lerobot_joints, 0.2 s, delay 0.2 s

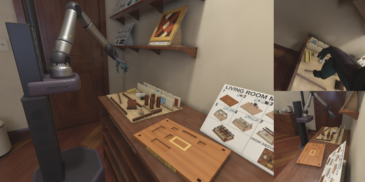R joints -45 30 -20 105 -38 24 76, 542 193 230, -1 0 -100, 97 -25 -1, 48, tips 15 16 124, 23 78 125, 6 78 125, -10 40 66, -21 39 60. Torso joints 695. Base. Camera 72 -962 460, 46 83 -32, 88 -48 2
{"j1.pos": -45.3, "j2.pos": 29.7, "j3.pos": -20.4, "j4.pos": 105.0, "j5.pos": -38.2, "j6.pos": 24.1, "j7.pos": 76.2, "grip.pos": 50, "thumb_x.pos": 15.0, "thumb_y.pos": 15.5, "thumb_z.pos": 124.4, "index_x.pos": 23.5, "index_y.pos": 77.8, "index_z.pos": 125.4, "middle_x.pos": 6.4, "middle_y.pos": 78.4, "middle_z.pos": 125.4, "ring_x.pos": -9.7, "ring_y.pos": 40.0, "ring_z.pos": 66.1, "little_x.pos": -21.0, "little_y.pos": 38.9, "little_z.pos": 59.5, "t1.pos": 694.9, "forward.pos": 0.0, "left.pos": 0.0, "turn_left.pos": 0.0}

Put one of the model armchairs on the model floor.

{"j1.pos": -45.9, "j2.pos": 41.3, "j3.pos": -24.3, "j4.pos": 95.1, "j5.pos": -32.1, "j6.pos": 32.7, "j7.pos": 88.8, "grip.pos": 43, "thumb_x.pos": 15.1, "thumb_y.pos": 18.2, "thumb_z.pos": 124.4, "index_x.pos": 23.5, "index_y.pos": 74.9, "index_z.pos": 125.4, "middle_x.pos": 6.0, "middle_y.pos": 75.2, "middle_z.pos": 125.5, "ring_x.pos": -9.8, "ring_y.pos": 40.6, "ring_z.pos": 65.9, "little_x.pos": -20.8, "little_y.pos": 38.9, "little_z.pos": 59.4, "t1.pos": 694.9, "forward.pos": 0.0, "left.pos": -0.1, "turn_left.pos": 0.0}
